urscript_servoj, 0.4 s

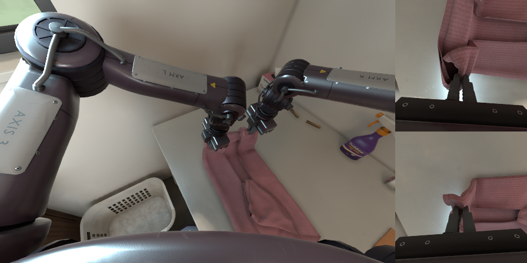R joints 109 49 -117 103 -66 4 31, 523 -225 137, 17 7 -98, -91 -37 -18, 6. L joints 110 -3 -113 92 -70 10 116, 455 -55 138, 17 7 -98, -91 -37 -18, 5. Torso joints 707. Base. Head 0 52. Camera 132 -2 631, 62 0 -79, 0 -100 0
servoj([1.8989, 0.8497, -2.0374, 1.7941, -1.1530, 0.0620, 0.5477]) # right
rq_move(241) # right
servoj([1.9182, -0.0503, -1.9736, 1.5987, -1.2230, 0.1697, 2.0169]) # left
rq_move(243) # left
set_torso([0.707])
set_base([0.000, 0.000, 0.0000])
set_head([0.0015, 0.9017])

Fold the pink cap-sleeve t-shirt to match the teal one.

servoj([1.9798, 0.9935, -2.0225, 1.9697, -1.2000, 0.0325, 0.5740]) # right
rq_move(240) # right
servoj([2.0267, -0.0929, -1.9418, 1.7020, -1.2295, 0.2153, 2.1520]) # left
rq_move(239) # left
set_torso([0.708])
set_base([0.000, 0.000, 0.0001])
set_head([0.0031, 0.9019])
